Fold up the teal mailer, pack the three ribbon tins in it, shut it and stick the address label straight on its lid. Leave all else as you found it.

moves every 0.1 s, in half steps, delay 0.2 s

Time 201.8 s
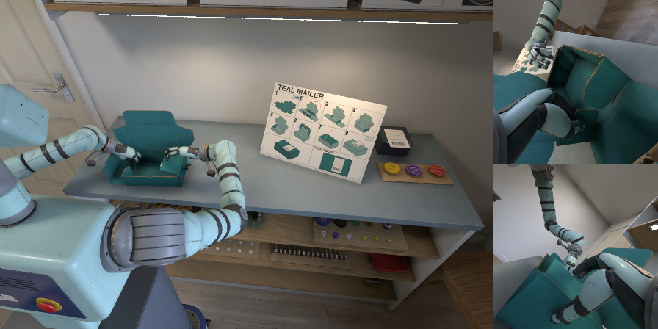C545 R429686440431572507428431508064t513496604i517571605m504572605e487673367 L384695452500593537400500500000t512466603i517456605m504458604e303657395

R503504499500500494500t501510501i500497500
R501504498499500491500t500511501i500497500m500499500
R498504499499500487500i500496500m500498500
R498504499497500480500t500507501i500496500m500497500
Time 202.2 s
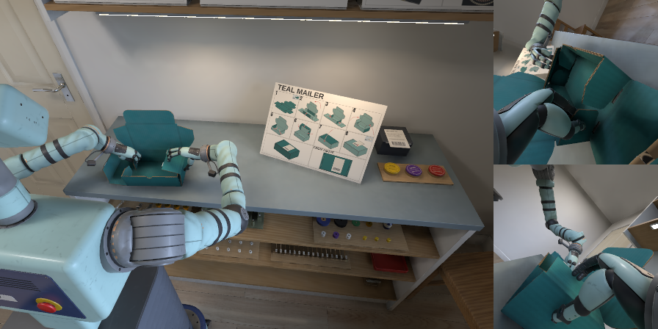C545 R430687440434575507426433508057t513500605i517568605m504570605e488672367 L384695452500593537400500500000t512466603i517456605m504458604e303657395

R496504499496500475500t500506500m500497500
R496504499497500473500t500505500i500496500m500497500
R498506499498500471500
R498510499497500469500t500504500i500495500m500496500
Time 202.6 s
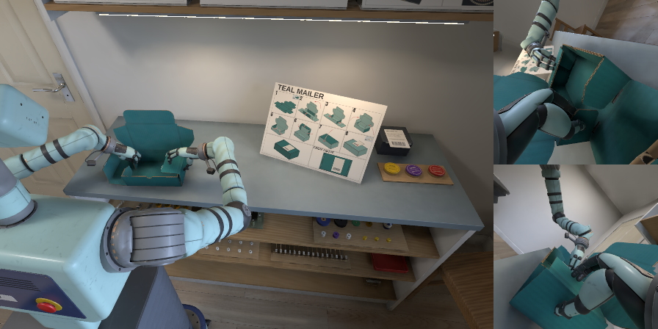C545 R430689441446584506416446510048t513505605i517565605m504567605e490669369 L384695452500593537400500500000t512466603i517456605m504458604e303657395

R499512497495500466500i500496500
R499516497494500464500m500496500
R498516499494500464500i500497499
R496516500495500466500t500502499i500504499m500501500
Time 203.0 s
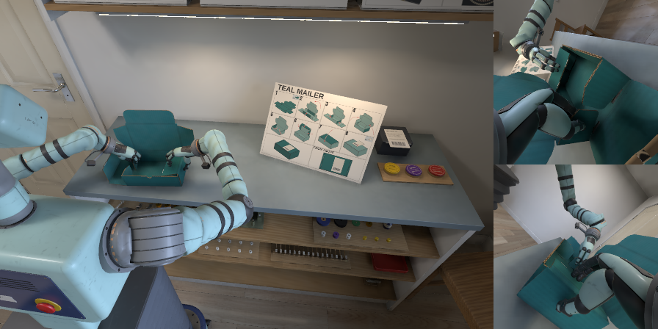C545 R430691440467594504406467511043t513509605i517564606m503566605e492664372 L384695452500593537400500500000t512466603i517456605m504458604e303657395

R496506499499500480500i500506500
Ri500507500m500503500
Ri500503500
Ri501500500 L501498498500500500500
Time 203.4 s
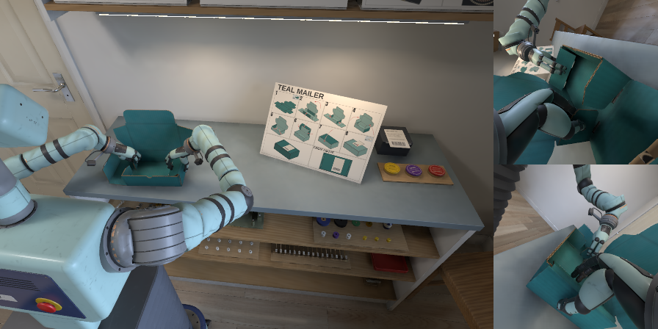C545 R430694441486599502402486511043t513511604i517567605m503567605e492661375 L384695452500593537400500500000t512466603i517456605m504458604e303657395

Ri500499500
hold
Ri500499500 L501500498
hold
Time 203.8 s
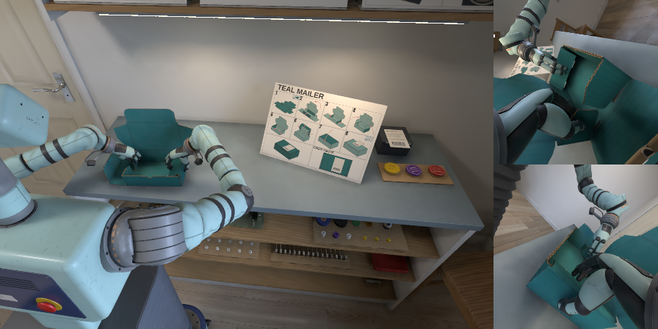C545 R430694441486599502402486511044t513511604i518568605m504568605e492661375 L384695452501593537400501500000t512466603i517456605m504458604e303657395

R501500498500500496500
R498508499499500487500 L501502498
R496514499497500480500t499501501
R499516497498500482500m500499500 L501504498
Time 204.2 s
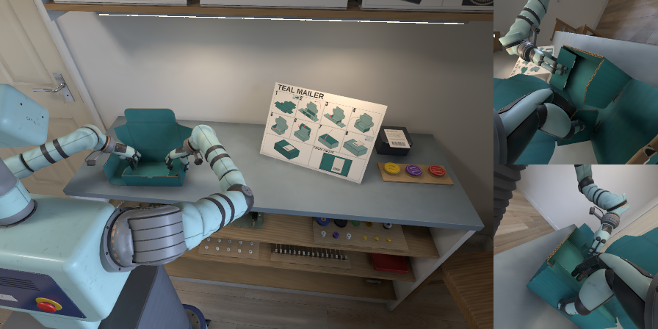C545 R430694441488599502401488511044t513511604i518567605m504568605e491660376 L384695452501593537400501500000t512466603i517456605m504458604e303657395

R499514497498500489500
R501514498t500501500m499498501 Lt504463474i498523486m501515490
R503512499501500498500
R501508498
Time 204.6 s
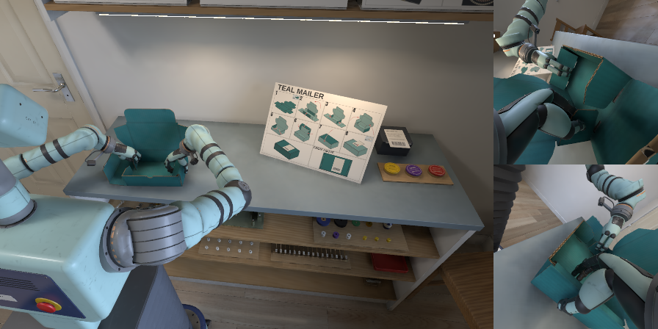C545 R430698440499600500401499511044t512511605i518567605m504568605e490659378 L384695452501593537400501500000t512466603i517456605m504458604e303657395

L501502498
hold
Rm501498499
hold
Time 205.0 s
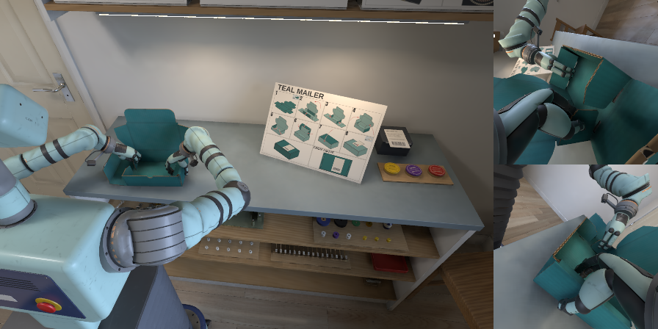C545 R430700440500600500401500511044t512511605i518567605m503568606e490660378 L384695452501593537400501500000t511466603i518456605m504458604e303657395

Rt501501499
R503498497
Rm500497499
Ri499499501
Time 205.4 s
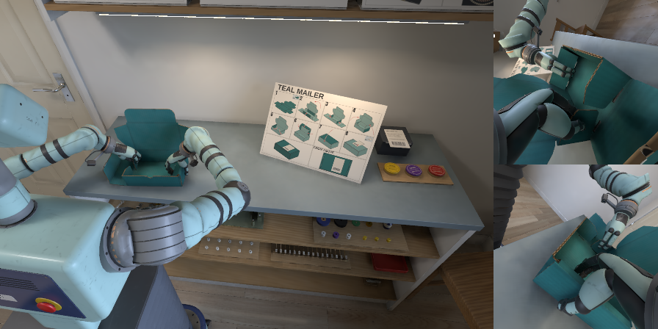C545 R430700440500600500401500511044t512511604i518568605m504568606e490660377 L384695452501593537400501500000t511466603i518456605m504458604e303657395

R503496499
hold
hold
R503496499500502500500t500501501i500498500m500498500
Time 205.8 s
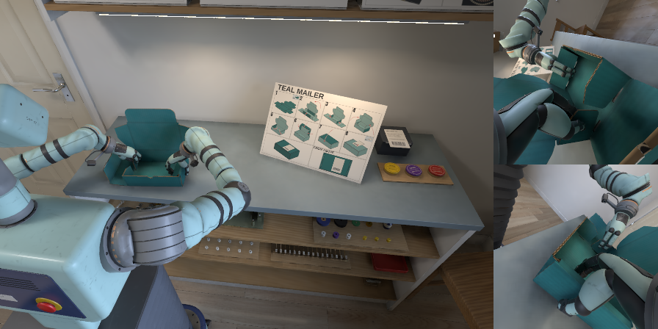C545 R430700440500600500401500511044t513511604i517568606m504568605e490660377 L384695452501593537400501500000t511466603i518456605m504458604e303657395

R504498500500504500500t501518498i500488498m500494499
R506498500t503534491i500478494m500488497
R507498498t505544482i500470490m500483495
R505496498502500507500t505540483
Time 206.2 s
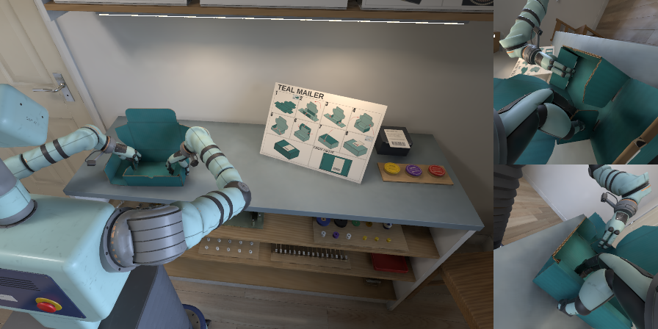C545 R431700440500600500401500513040t512514604i517565606m504567605e490660377 L384695452501593537400501500000t511466603i518456605m504458604e303657395

R505494498501500513500t503534482i499477491m500488497
R505492498504500518500
R505492498504500525500t502531483i498478490m501490497
R506492496503500527500i498479490m501490497
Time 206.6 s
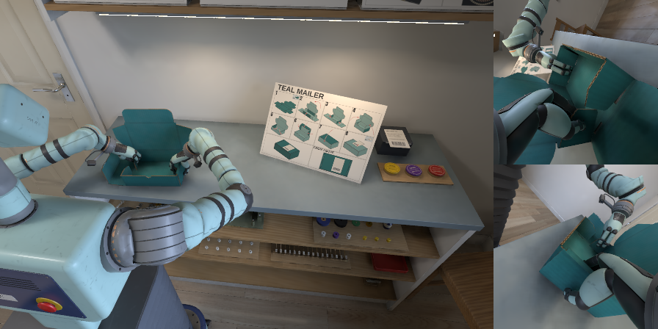C545 R433700440494600501401494513004t515533600i518549602m503552602e492662374 L384695452500593537400500500000t512466603i518455605m504459604e303657395

R508494496503500527500t503528484i499478489m501489496
R508494496503500520500i499476488m500487495
R505492498502500511500t504529483m500487494
R503490499500500500500
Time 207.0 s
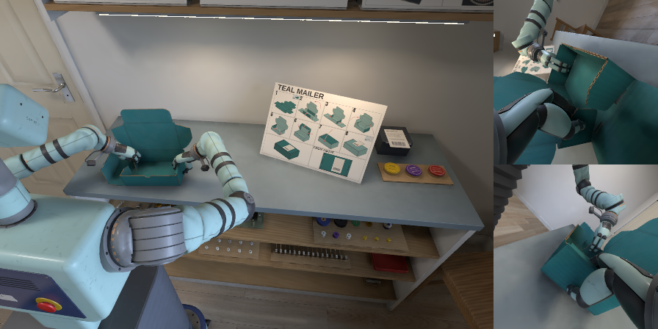C545 R434699440477597503404477513004t514534601i518549604m504551603e493665371 L384695452501593537400501500000t512466603i518455605m504459604e303657395

R501490498499500491500
R499490497499500485500
R499492497499500485500
R498494499499500491500
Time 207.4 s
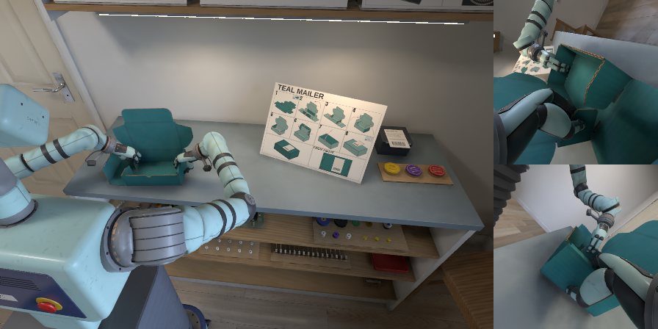C545 R435698440479598502403479513003t514534601i517549604m504551604e494663372 L384695452501593537400501500000t512466603i518456605m504458604e303657395

Rm500486493
hold
hold
hold
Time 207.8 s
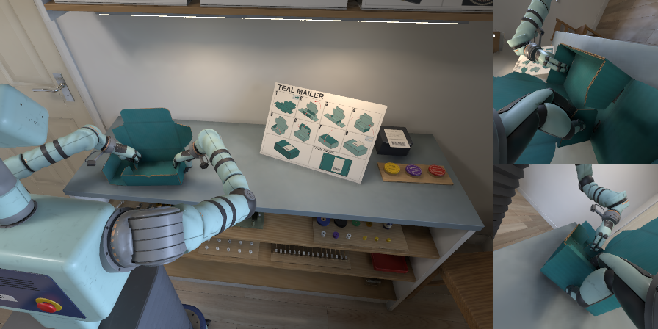C545 R435698440485599502402485513003t514534602i517549604m505550604e494662373 L384695452501593537400501500000t512466603i518456605m504458604e303657395

hold
Rt504529483m499486492
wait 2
R496502500502496507500t503524487i500483492m503488493 Lt501468481i498520490m501512493
R491506501501494513500t502518492i500488495m504490494 Lt499474486i499515493m501510494
R496510500502496522500t501511496i501493497m504493496 L496502499t497481491i499511495m501507496
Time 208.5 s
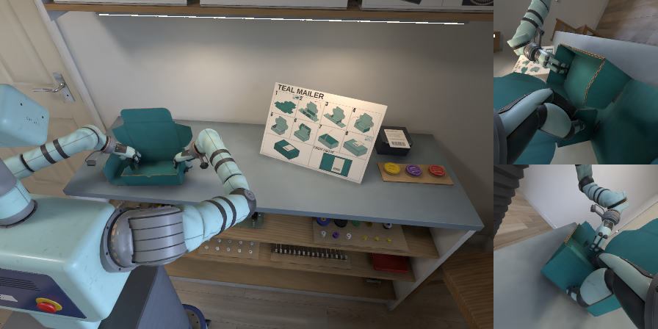C545 R435698440485599502402485512003t512533602i517548604m500550603e494662373 L384695452501593537400501500000t512466603i518456605m504458604e303657395

R499512497503498527500t500507498i501495498m502494496 L490502498t496484493i500510496m501506497
R501512496503500520500t499505499i501496499m501495498 L487500500t497487495m501505498
R499510497t499504499i500498499m501497498 L487500500t498489496i500508497m499506497
R499514497500500500500t499504499i500499500m501498499 L487502500t499490496i500506498m500506497
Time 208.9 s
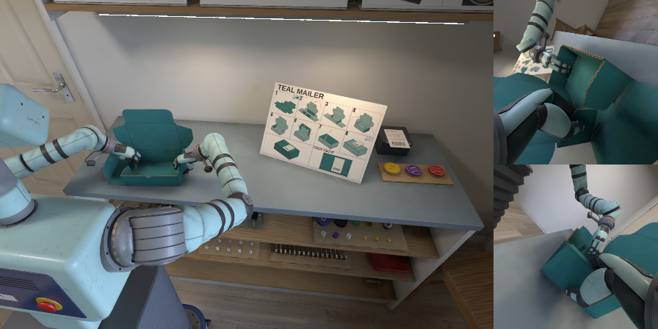C545 R434700441469595503405469509006t513531603i518549604m503550603e491667371 L383695452501593537400501500000t511466603i517455605m504457605e302657394

R501516498499500497500t499504499m501499499 L489502502t500490496i500504498m500505497
R501514498501500498500t500503499i500499500m500499500 Lt500491497i500503499m501504498
Ri500499500m500499500 Lt501491497
Rt501503500 Li499502499
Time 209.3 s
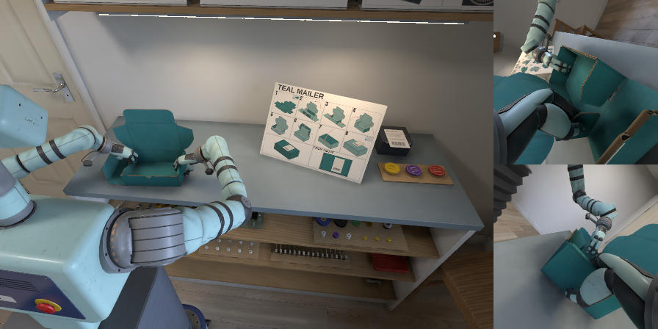C545 R433701441469595503406469509007t512530603i518550604m504550603e490667371 L381695452501593537400501501000t510468604i518457605m503457605e301657394

Rt501503500
Rm499500500 Lt501492497i500502499
Lm500505498
R501508498t501502500i500499500m500501500 Lt501494498m500504498
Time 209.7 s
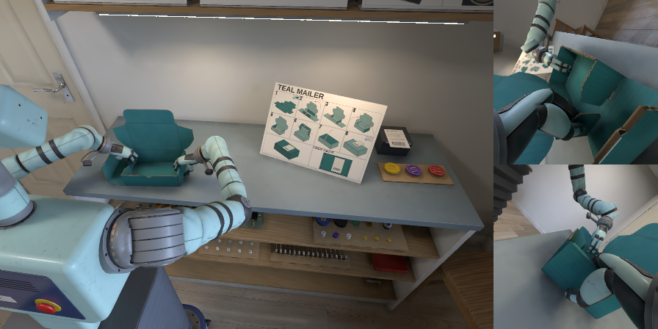C545 R433702441469595503405469509008t512529603i518550605m503550603e490667371 L380695452501593537400501501000t510468604i518457605m503456605e301657394

R501500498t500501500m501500500 L498500499t500498500i500501500m500501500
R499492497500500500500t500499500i500501500 L498498499t500501500i499499500m500499500
R499490497t500499500i500501500m500501500 L498496499t500501500i500498500m500499500
R501488498t500498500i500503500m500502500 L499492497t500502500i500497500m500498500
R499480497t500498500i500503500m500503500 L499482497t500502500i500497500m500497500
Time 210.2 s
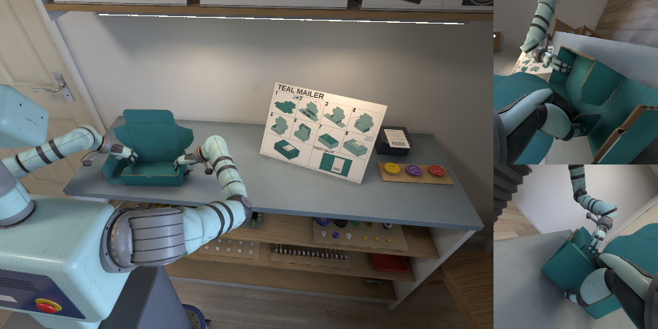C545 R433701441470595503405470509011t512528604i518551605m504551604e491667371 L380695452501593537400500501001t510470604i518456605m503455605e300657393

R500472496501500498500t500494500i500507500m500506500 L501472498t501505500i500493500m500492500
R498464495499498485500t500488500i500512500m500512501 L501460496t502511500i500487500m500487500
R496458494496496471500t501483500i500516500m500517501 L500452496498500499500t502516500i500483500m500483500
R495452496496496464500t501483500i500516500m500516501 L493452495495498496500t502519500i500481500m500482500
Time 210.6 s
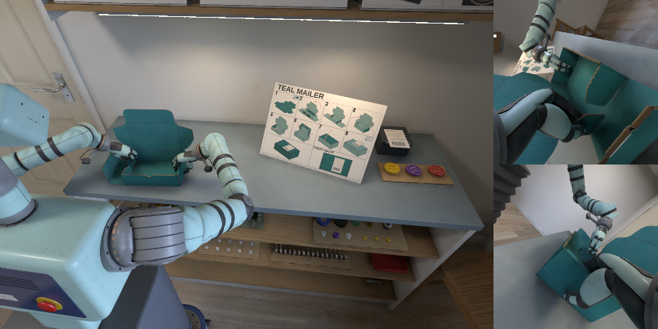C545 R433697440472596503405471509019t512524604i518556605m504555604e493664372 L380691452500593537400500500009t510473604i518452605m503450605e299654395

R500450496496496464500 L491456490494494493500t501519500i500481500m500482500
R524450494496496475500 L489462490493492491500t501519500i500481500m500482500
R547452494499498487500 L488470487492492488500t501519499i500481500m500481500
R536478496 L488478485490492488500t501515499m500484500
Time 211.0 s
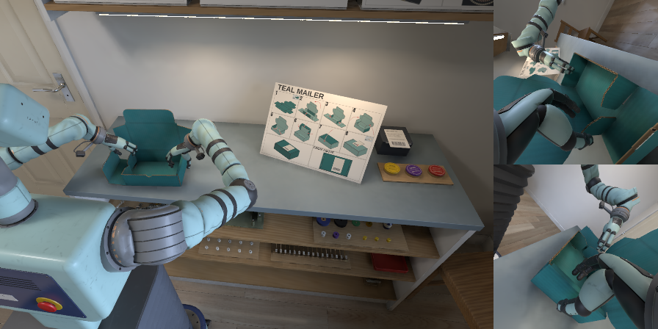C545 R434687440496600500400496507053t513507604i518573605m504572605e496652378 L379681451503594534400504497052t512493604i518429605m503429605e296649395

R514508497 L488482485490492488500t500509499i500492499
R503522499 L485486488492492488500i500496499
R498522499 L486488491492492488500
R499512497 L486490491492492488500
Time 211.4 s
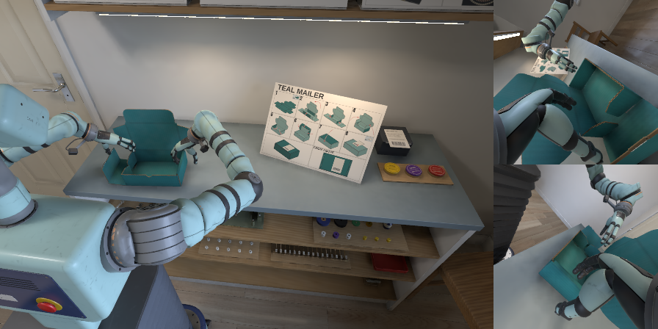C545 R440685439500600500400500506056t513505604i518573605m504573605e498651377 L377677448509596527401513490081t513511603i518413605m503411605e292648392

R499502497m499502502 L486490491492492488500
R489468500499506497500 L488490493492492486500
R475434504501512498500m500503502 L488490493494492487500
R457442506500522500500m500501500 L486490493494492487500
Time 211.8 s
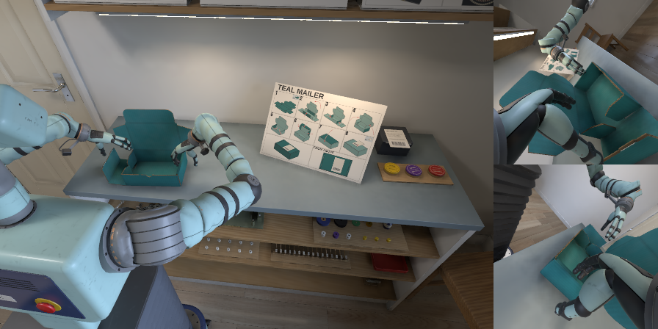C545 R439686439500600500400500507056t513505604i518574605m503573605e498650378 L374675446517596522404521483081t513511603i518411604m503410605e288649388

R445470505500530500500m500500499 L485490494495492485500
R442486508500534500500m500499499 L484492496497492486500
R443494511500536500500m500499500 L486494497497492486500
R445496512501538503500 L487496500497492486500
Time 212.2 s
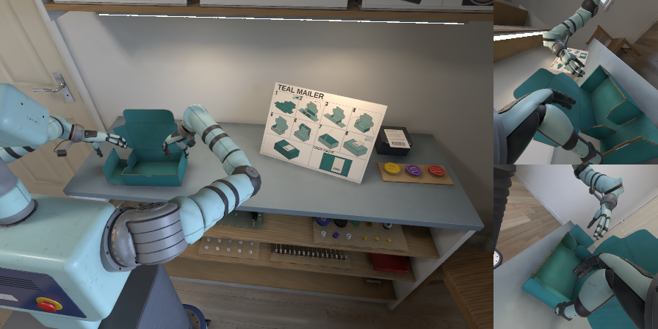C545 R430676441501600500403501525056t513505604i518574605m503574605e495647382 L371674445526595520408530476081t513511603i518411604m503410605e284650384

R445500510501536503500 L487496501499492485500
R443504509502536501500 L487496501499492485500
R446516508502534501500e461516513 L487496501499492485500
R463550503500524500500e466536500 L487498501499492485500
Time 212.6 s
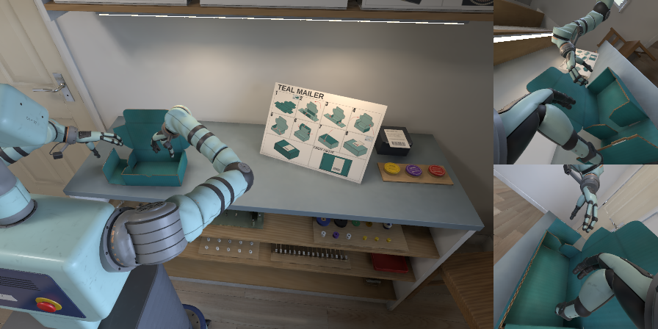C545 R417676444500600499414500551056t513505604i518574605m503574605e489647385 L368673445535591520413540470081t513511603i518411604m503410605e282653379

R482582502500512500500 L489502500501492485500
R496592500502504501500 L492504499501494485500
R501584498 L492508499501494485500
R504560495 L492514499504494484500
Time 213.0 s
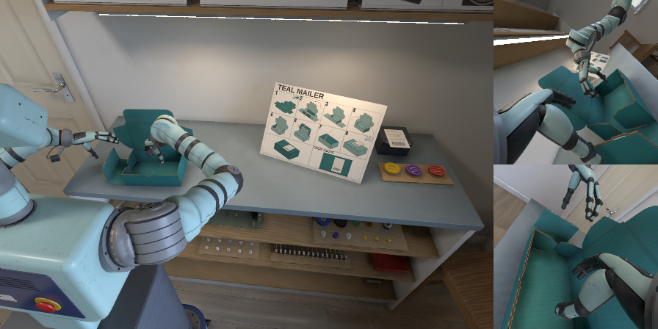C545 R410689445500600499423500563056t513505604i518574605m503573605e483656384 L365674446544587522420549466081t513511603i518411604m503410605e281657374

R502536494 L492520497506496485500
R501528496 L495530496506498485500
R501524498 L500538496506498485500
R503518497 L503544497506500489500
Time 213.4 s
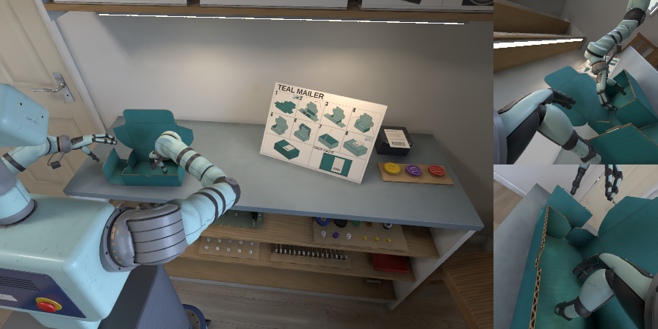C545 R410701445499600500423500563056t513505604i518574605m503573605e482661381 L364678446553581526428559465081t513511603i518411604m503410605e284666367

L507548498505500493500
Rt500500501m501501501 L511548500502500494500
L511542500
Rm501502501 L506524500
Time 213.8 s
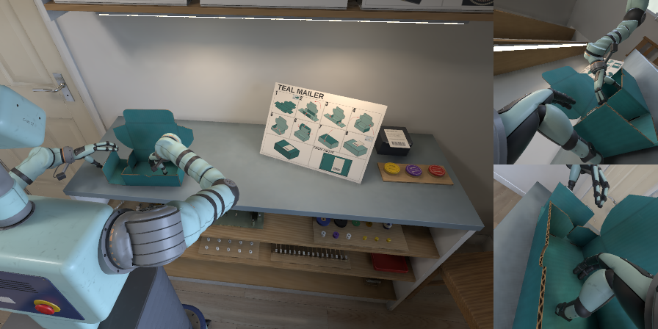C545 R410702445499600500423499564056t512505604i518574605m503573604e481661381 L364687446560575529433566467081t513511603i518411604m503410605e291676363

Rt500500501i499500501
R503520497500500500500
Rm501503502
R505520498
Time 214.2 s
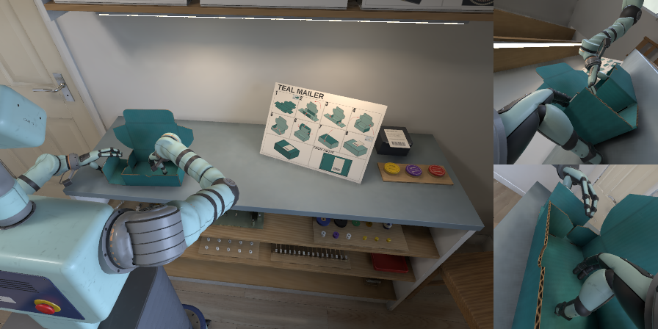C545 R409702445500600500423500564056t513505605i518573605m503573605e481661381 L365692446560574529433567467081t513511603i518411604m503410605e293678362

Rt501500500
Rt501504500i500498500m500499500 L504496501
Rt501513500i500492500m500496500
Rt501522498i500487499m500493499
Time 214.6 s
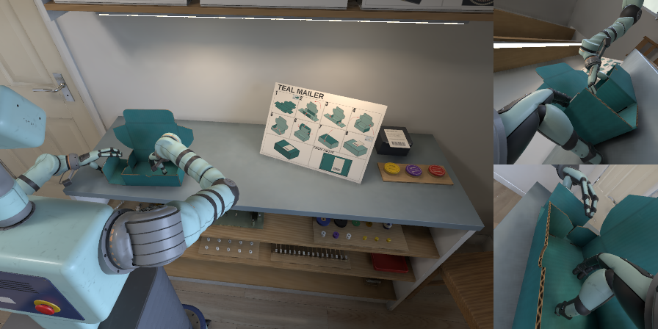C545 R409702445499600501423499564056t512505605i518573606m504573605e481661381 L365692446560574529433567467081t513511603i518411604m503410605e293677362

Rt501520498i500488499m500494499
Rt501517499i500490500m500496500
Rt501512499i500494500m500501500
Rt501507500i500497500m500503501
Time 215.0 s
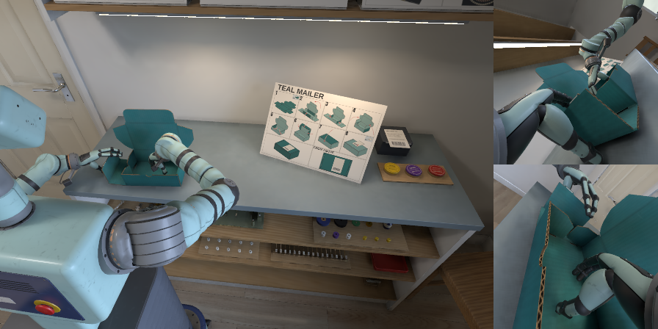C545 R410702445500600500423500564048t512508605i518570605m504567604e481661381 L366692445560574529433567467081t513511603i518411604m503410605e293677362

Rt501504500i500499500m500503500
Rt500502500i499500500m500503500
Rt500501500i500501500
Ri500502500m500503500
Rt501500500
hold
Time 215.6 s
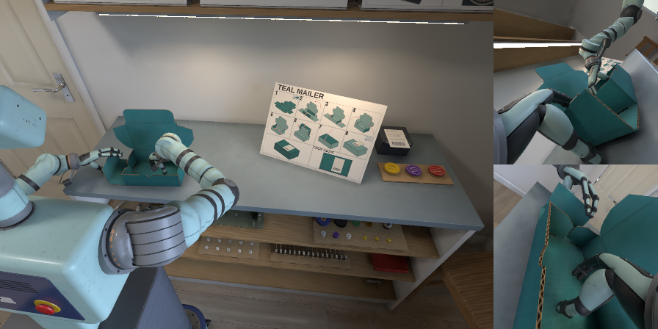C545 R410702445499600500423499564051t512508604i518570605m504572604e481661381 L365692446560574529433567467081t513511603i518411604m503410605e293677362

Rt500499501
Ri500503501
hold
Rt500499500m500501501
Ri500504500
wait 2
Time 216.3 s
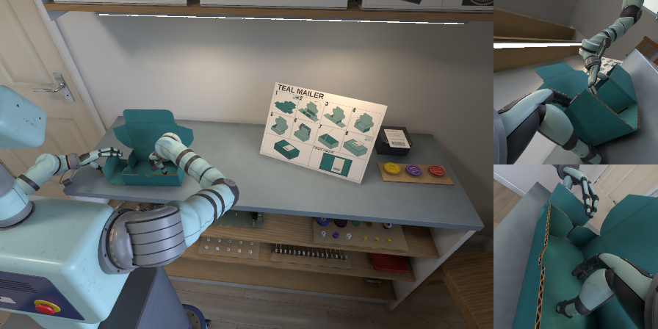C545 R410702445499600500423499564051t512507604i518569605m504573605e481661381 L365692446560574529433567467081t513511603i518411604m503410605e293677362

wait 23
L510508495500498500500
L520516492
L527512495
L531502497
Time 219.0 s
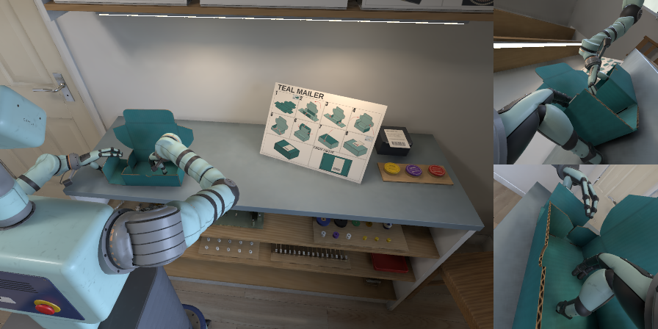C545 R410702445499600500423499564051t512507604i518569605m504573605e481661381 L367693445560574530433567467081t513511603i518411604m503410605e294679361

L527486497501508496500
L525470496503516492500
L528460493503522491500t502497501
L534456493503526491500t503495502
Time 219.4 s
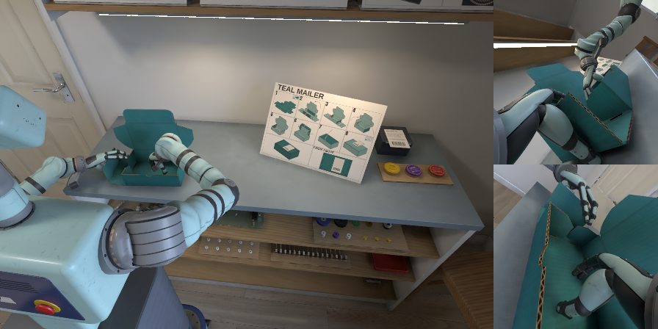C545 R410702445499600501423499564051t512507604i518569605m504573605e481661381 L372692444562573528433568470081t511514602i518411604m503410605e296679364

L536460494502528494500t504493503
L536470494501528498500t505492503
L536480496501524498500t504493503
L531490497499520497500t503494502
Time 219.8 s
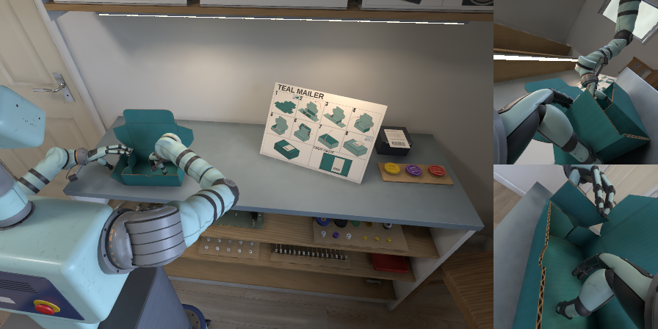C545 R409702445499600501423499564051t512507604i518569605m504573605e481661381 L379684442569570517432571484081t512513602i518411604m503410605e299677372

L525496496498514499500
L520502497500510500500
L516508497499506502500
L513510500500502504500
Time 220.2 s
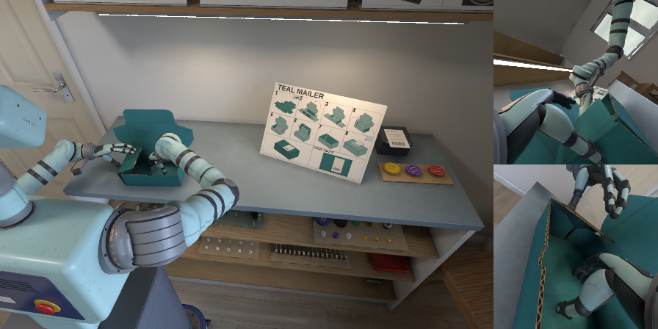C545 R410702445499600500423499564051t512507604i518569605m504573605e481661381 L384682441571570507431572493081t513509604i518411604m503410605e302676376

L508512501t501499500
L506512500499498504500t500499500
Lt500499500
L504502501500500500500
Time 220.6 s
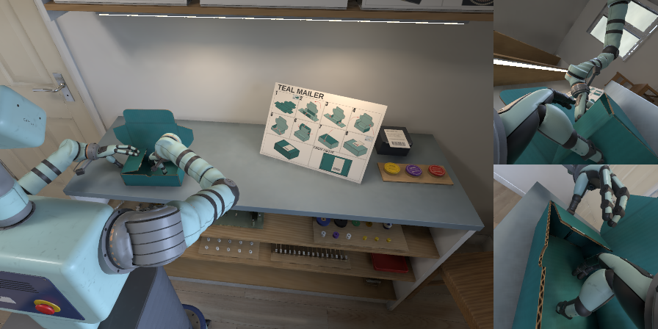C545 R410702445499600501423499564051t512507604i518569605m504573605e481661381 L386685441570571506429570495081t514509604i518411604m503410605e303676378

hold
hold
hold
Lt499499500
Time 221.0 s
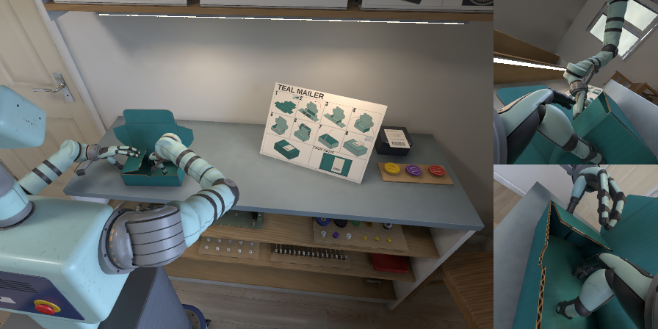C545 R410702445499600500423499564051t512507604i518569605m504573605e481661381 L386686441569572506428569494081t514510603i518411604m503410605e304676378

Lt499498500
hold
Lt499497500
hold
Lt499497500
Lt499496500
hold
Lt499497500
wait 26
L506498500500500504500t499491503i500507501m500504500
L506500500500500506500t499492502i500513501m500509500
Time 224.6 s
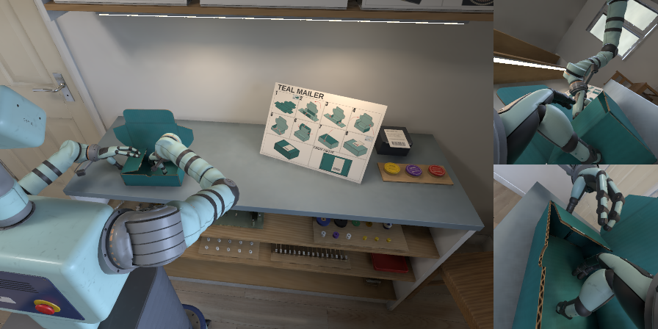C545 R410702445499600500423499564051t512507604i518569605m504573605e481661381 L386686441569572506428569494081t513508602i518411604m503410605e304676378

L502500501500500500500t500493502i500515501m500512500
L498500499500500494500t500495501i500512500m500512500
L497502501i500511500m500512500
L497502501i500505500m500511500
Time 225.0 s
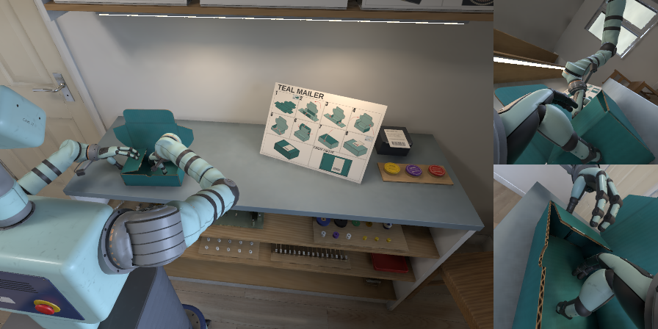C545 R410702445499600500423499564051t512507604i518569605m504573605e481661381 L386686441569573506428569494070t513506603i518426605m503422605e303676378

L500502500500500500500i500504500m500505500
L500502500500500504500t500496501i500501500m501500500
L499504502500500506500t500490502i500505500m500500499
L500504500499500508500
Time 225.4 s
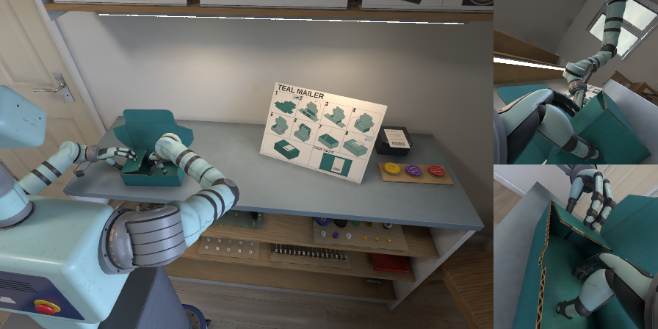C545 R410702445499600500423499564051t512507604i518569605m504573605e481661381 L385687441569573506428569494061t513504604i518432605m503431605e303676377

L502506501499500515500t500491501m500502500
L504506501499500521500t500493500
L506506500497500525500i500502500
L506506500499500527500i500503500m500502500
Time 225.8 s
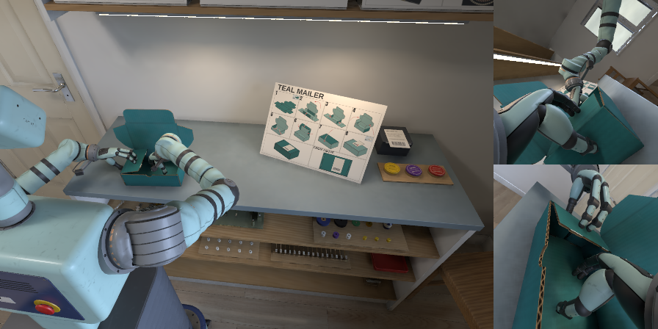C545 R410702445499600500423499564051t512507604i518569605m504573605e481661381 L385689441560580505420560494051t513496605i518435605m503431605e301672380

L506508500498502529500t500496500i500504500m500502500
L504508501497502531500t500495500i500504500m500503500
L504510501498500533500i500504499m500503500
L506510500498500535500t500495500i500504499m500504500
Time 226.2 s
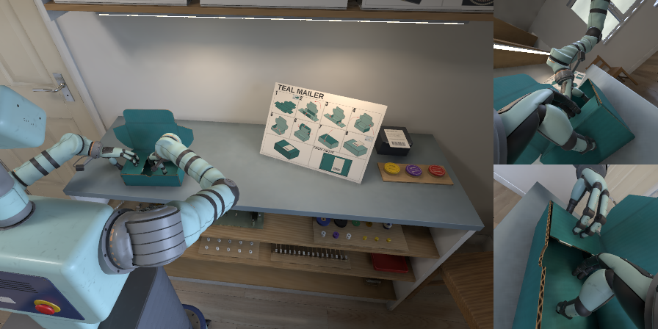C545 R410702445499600500423499564051t512507604i518569605m504573605e481661381 L385691441541591503409541493045t513493605i518438605m504433605e299665386

L506510500498500533500t500496499i500505499
L506514500498500533500t501495499m500503499
L506516500497500531500t501495499i500504500m500504499
L506516500499500527500t501495500i500504500m500504500
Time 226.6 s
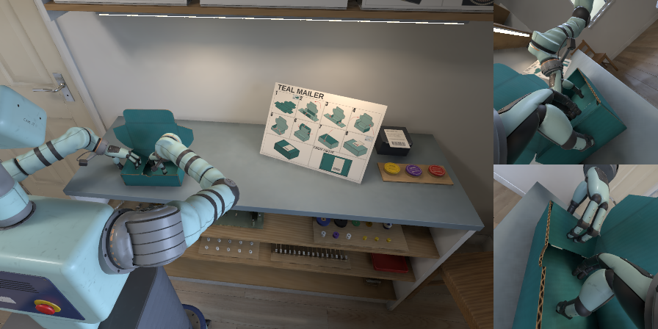C545 R410702445499600500423499564051t512507604i518569605m504573605e481661381 L385694441516599502402516492037t513489604i518442604m504437605e301658393

L506516500499500521500t500495500
L504518501498500512500t500493500i500504500m500503500
L504518501m500503500
L503516499t501495500i500502500m500502500
